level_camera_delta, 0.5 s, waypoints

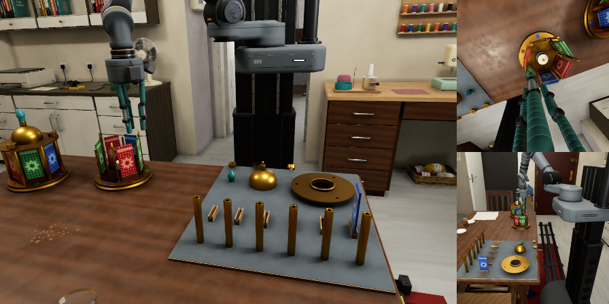R -294 258 880, 0 100 0, -99 0 -13, 34. Base. Camera 430, -1 37 93, 100 4 0

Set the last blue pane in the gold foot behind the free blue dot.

R568434459500505500500 B500500500
